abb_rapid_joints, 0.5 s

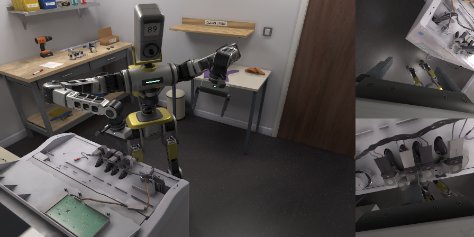R joints 113 56 -111 112 -77 83 -76, 401 -235 66, -2 2 -100, -78 -62 0, 0. L joints 125 32 -107 77 -53 85 -169, 501 130 239, 7 -28 -96, -53 -82 20, 110. Torso joints 466. Base. Camera 1273 -297 726, -80 30 -52, 36 93 -2
T_ROB_R: MoveAbsJ [112.7,56.3,-111.5,112.3,-77.3,82.8,-75.8], vmax, fine, tool0;
T_ROB_R: g_MoveTo 0.0;
T_ROB_L: MoveAbsJ [124.9,32.2,-107.3,77.4,-53.2,84.7,-168.6], vmax, fine, tool0;
T_ROB_L: g_MoveTo 110.0;
Set_torso [466.3];
Set_base [0.0,0.0,0.0];

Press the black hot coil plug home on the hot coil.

T_ROB_R: MoveAbsJ [118.3,56.4,-110.7,112.6,-74.4,87.3,-75.2], vmax, fine, tool0;
T_ROB_R: g_MoveTo 36.0;
T_ROB_L: MoveAbsJ [124.9,32.1,-107.3,77.4,-53.3,84.6,-168.6], vmax, fine, tool0;
Set_base [0.3,-0.4,0.0];
